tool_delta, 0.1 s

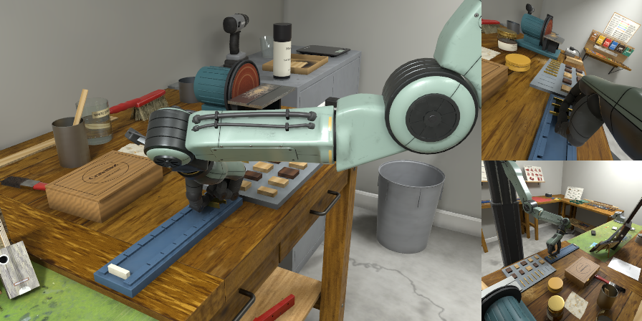R -73 439 776, -14 96 25, 64 -11 76, 0, tips 22 48 129, 25 64 131, 8 54 76, -13 51 67. Base. Camera 463, -1 41 91, 100 2 0

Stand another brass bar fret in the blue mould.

R499501500t501505498i501495497m500500500r500500500 B500500500
